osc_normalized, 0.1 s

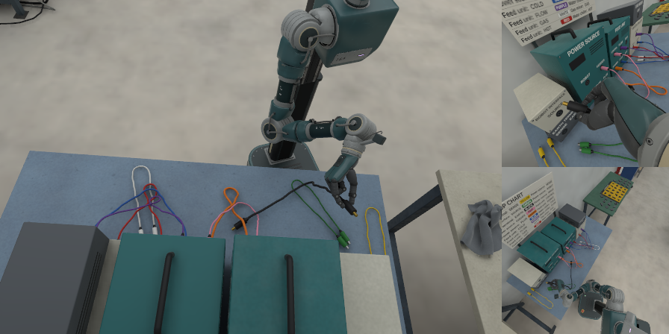R 544 -173 250, 80 5 -59, 6 -100 0, 6, tips 15 32 124, 15 62 125, 6 45 62, -10 43 56, -22 42 51. Base. Camera 788 -620 1108, -44 22 -87, 31 95 8

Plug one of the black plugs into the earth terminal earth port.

[0.020, -0.003, -0.131, 0.008, 0.072, -0.088, 1.00, 0.000, 0.000, 0.000, 0.000, 0.000, 0.000, 0.000, 0.000, 0.000, 0.000, 0.000, 0.000, 0.000, 0.000, 0.000, 0.000, 0.000, 0.000]
